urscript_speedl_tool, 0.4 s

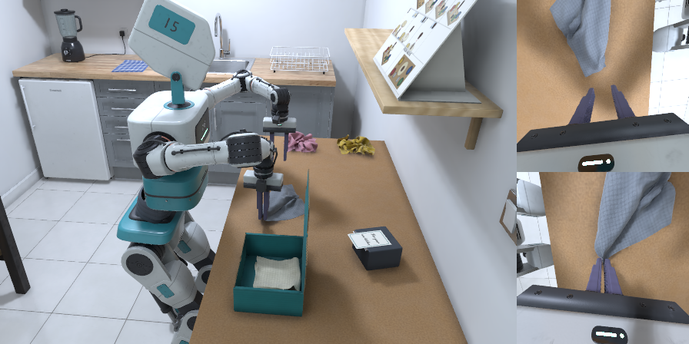R 20 828 1238, 0 100 0, 98 0 -22, 7. L 86 749 1552, 0 100 0, -100 0 7, 40. Base. Camera 1673, 0 47 88, 100 0 0

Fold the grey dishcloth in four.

speedl(in_tool([-0.010, -0.006, 0.015, 0.00, 0.00, 0.03]), a=5) # right
rq_move(247) # right
speedl(in_tool([0.003, 0.000, 0.002, 0.00, 0.00, 0.05]), a=5) # left
rq_move(175) # left
set_base([0.000, 0.000, 0.000])
